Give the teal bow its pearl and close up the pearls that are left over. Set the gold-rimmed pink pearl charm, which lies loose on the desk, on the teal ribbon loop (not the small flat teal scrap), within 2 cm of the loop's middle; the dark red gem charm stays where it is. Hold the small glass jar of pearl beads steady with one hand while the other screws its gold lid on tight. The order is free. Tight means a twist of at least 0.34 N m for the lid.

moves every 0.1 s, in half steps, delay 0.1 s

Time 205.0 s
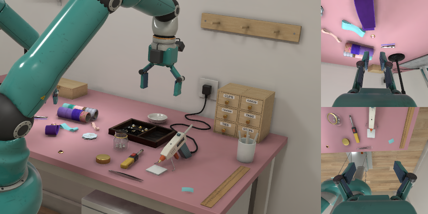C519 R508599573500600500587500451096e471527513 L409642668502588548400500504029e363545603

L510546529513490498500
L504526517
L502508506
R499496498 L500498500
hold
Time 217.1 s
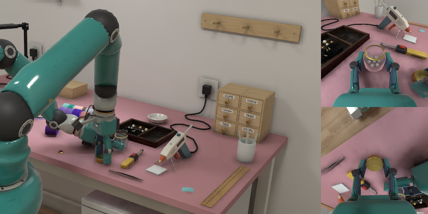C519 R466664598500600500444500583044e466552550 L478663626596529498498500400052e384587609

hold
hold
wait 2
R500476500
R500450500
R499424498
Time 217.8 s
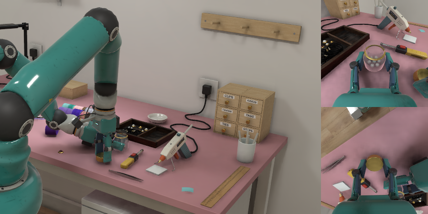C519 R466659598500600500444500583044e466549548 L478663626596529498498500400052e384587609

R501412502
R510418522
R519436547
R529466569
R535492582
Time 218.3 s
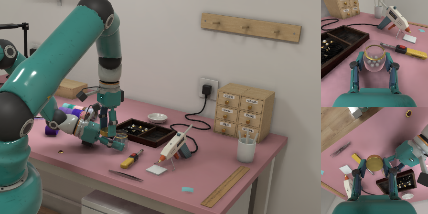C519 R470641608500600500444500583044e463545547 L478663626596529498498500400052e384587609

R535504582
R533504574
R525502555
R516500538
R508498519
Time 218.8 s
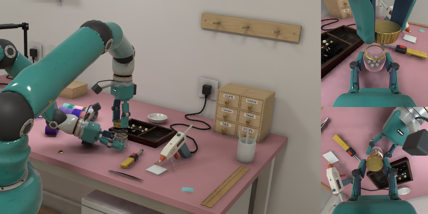C519 R478642625500600499444500583044e462560557 L478663626596529498498500400052e384587609

hold
R500498500502500499500
hold
hold
R499510498
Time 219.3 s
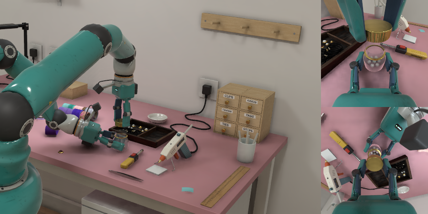C519 R478642626500600500444500583044e461563559 L478663626596529498498500400052e384587609

R498522497
R498524497
R499520498
R500518500
R502516499
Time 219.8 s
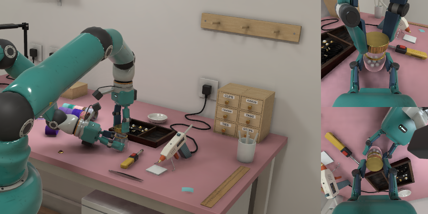C519 R478648626500600500444500583044e462566560 L478663626596529498498500400052e384587609

R502512499
R499508498
hold
hold
R500502500500528500500
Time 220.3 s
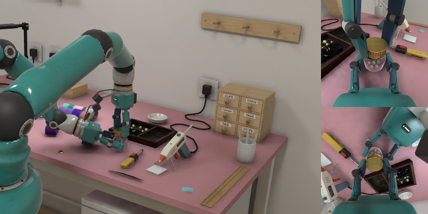C519 R478650626500600500444500583044e462567560 L478663626596529498498500400052e384587609

R500502500500558500500
R500502500500582500500
R500502500503600501500
R500502500502608499500
R500502500500610500500 L500498500500500500500
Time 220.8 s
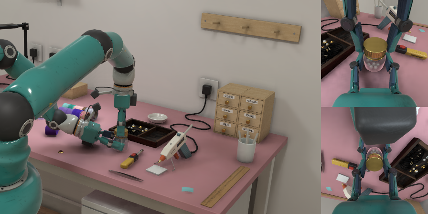C519 R478650626500600500519500598044e462567560 L478663626596529498498500400052e384587609

R500502500500610500500
R500502500502610499500
R500502500502610499500
R500502500500608500500
R500502500500608500500
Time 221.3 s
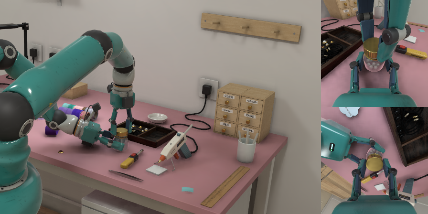C519 R478650626500600500590500544044e462567560 L478663626596529498498500400052e384588609

R500502500502610499500
R502502499502610499500
R502502499500610500500
R502502499500610500500
R502502499500610500500
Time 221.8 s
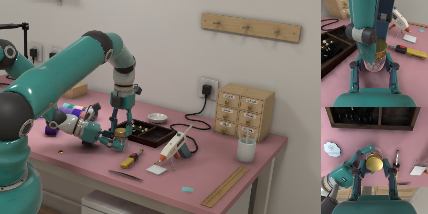C519 R478651626500600500578500438044e462567560 L478663626596529498498500400052e384588609

R501502497500608500500
R499502498500608500500
R499502498500610500500
R499502498500610500500
R499502498500610500500
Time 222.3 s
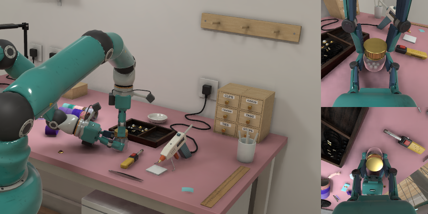C519 R478651626500600500498500400044e462567560 L478663626596529498498500400052e384588609

R499502498500608500500
R499502498500596500500
R499502498500582500500
R499502498500566500500
R499502498500550500500
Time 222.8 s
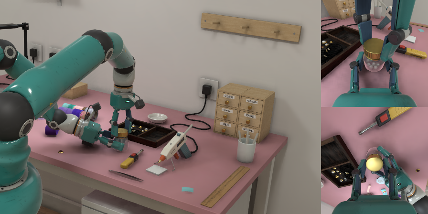C519 R478651626500600500420501440044e462567560 L478663626596529496496500400052e384588609

R500502500500530500500
hold
hold
R501502497500504500517 L500498500500498500511
hold
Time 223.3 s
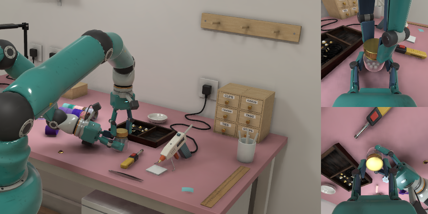C519 R478651626500600501414501450044e462567560 L478663626596529496496500400052e384588609

hold
hold
R500496500500502500500
hold
R499492498 L496496498
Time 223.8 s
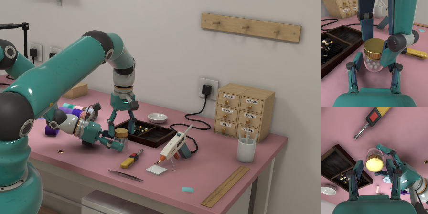C519 R478651626500600500413500451062e462567560 L478663626596529497497500400063e384588609

R499474498 L480492499
R498450497 L462486501
R493428483 L442474500
R486418464 L429464502
R478422450 L431454500
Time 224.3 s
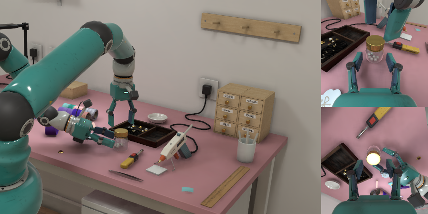C519 R478640624500600500413501451062e462561558 L469659626596529498498500400063e379583611

R475436440 L441452498
R479452447 L457458500500500500500
R485466459 L471468500
R491482479 L484482498
L494492499
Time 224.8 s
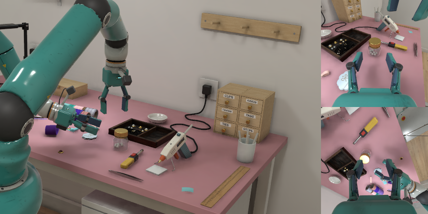C519 R472626611501600501413501451062e461542545 L456649627596529498498500400063e368570613

hold
hold
hold
hold
hold
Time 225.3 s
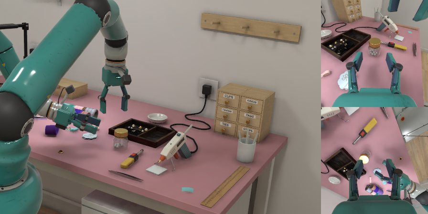C519 R472626611500600500413500451062e461541545 L456649627596529498498500400063e367569613

hold
hold
hold
hold
hold
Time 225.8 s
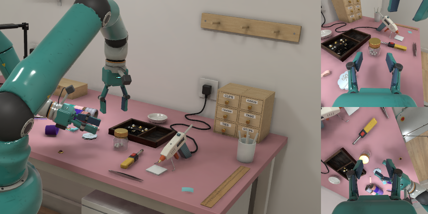C519 R472626611500600500413500451062e461541545 L456649627596529498498500400063e367569613

done
